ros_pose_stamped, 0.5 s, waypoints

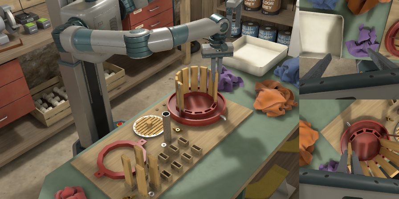R 711 -7 175, -1 0 -100, -87 -50 0, 11. L 666 340 257, 0 0 -100, 0 -100 0, 128. Base. Camera 1143 -1193 967, -46 68 -58, 86 51 -9
right_pose: {position: {x: 0.7107, y: -0.0073, z: 0.1745}, orientation: {x: 0.866, y: -0.500, z: -0.003, w: 0.000}}
right_gripper: {position: 0.0111}
left_pose: {position: {x: 0.6660, y: 0.3405, z: 0.2567}, orientation: {x: 1.000, y: 0.000, z: -0.001, w: 0.001}}
left_gripper: {position: 0.1280}
base: {forward: 0.0000, left: 0.0000, turn_left: 0.000}

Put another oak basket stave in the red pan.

right_pose: {position: {x: 0.7111, y: -0.0072, z: 0.1542}, orientation: {x: 0.866, y: -0.500, z: -0.003, w: 0.000}}
right_gripper: {position: 0.0000}
left_pose: {position: {x: 0.6661, y: 0.3404, z: 0.2568}, orientation: {x: 1.000, y: 0.000, z: -0.001, w: 0.001}}
